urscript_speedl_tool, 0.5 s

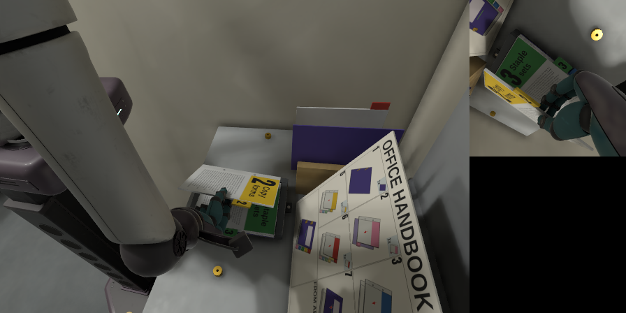R -83 441 306, 23 21 95, -5 98 -21, 0, tips 15 39 124, 23 55 125, 6 54 125, -10 43 56, -22 42 51. Base. Camera 586, -10 72 68, 99 13 0

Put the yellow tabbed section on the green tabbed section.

speedl(in_tool([-0.001, 0.053, 0.015, -0.01, -0.02, -0.11]), a=5)
rq_move(255)
set_thumb([0.000, 0.000, 0.000])
set_index([0.000, 0.000, 0.000])
set_middle([0.000, 0.000, 0.000])
set_ring([0.000, 0.000, 0.000])
set_little([0.000, 0.000, 0.000])
set_base([0.000, 0.000, 0.000])
